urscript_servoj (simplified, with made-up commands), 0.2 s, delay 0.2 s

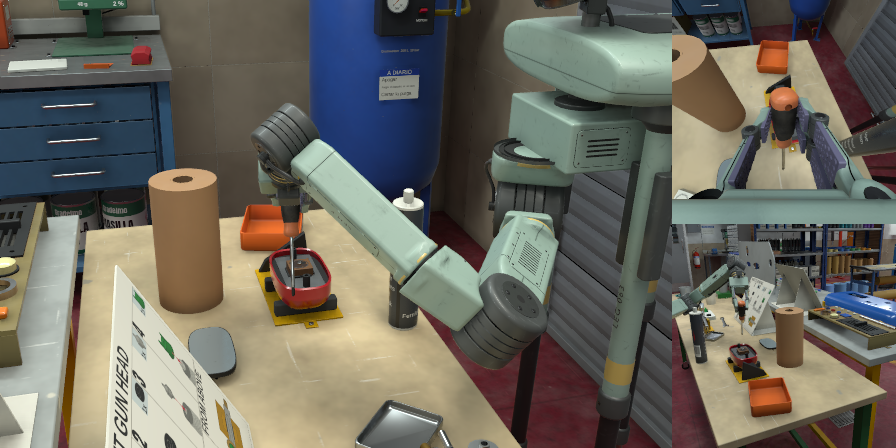R joints -62 85 56 107 45 90 42, 618 -65 242, -16 -75 -64, -98 19 2, 31. Torso joints 619. Base. Camera 829 1077 690, -22 -89 -39, -97 24 1
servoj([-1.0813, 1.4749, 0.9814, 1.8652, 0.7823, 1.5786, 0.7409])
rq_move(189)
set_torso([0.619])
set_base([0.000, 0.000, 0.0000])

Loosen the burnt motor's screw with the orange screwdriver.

servoj([-0.9462, 1.3550, 0.9510, 1.8328, 0.6555, 1.5339, 0.8158])
rq_move(255)
